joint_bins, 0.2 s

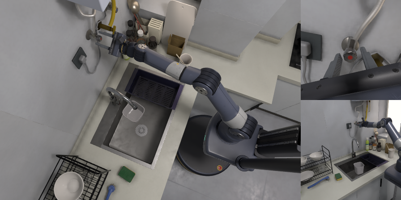R joints 10 55 40 -64 -11 -144, 889 -110 712, 100 -1 -1, 0 -88 47, 46. Torso joints 595. Camera 445 330 1519, 11 -28 -95, -93 -37 0

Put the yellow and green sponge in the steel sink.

128 126 131 123 127 134 114 128
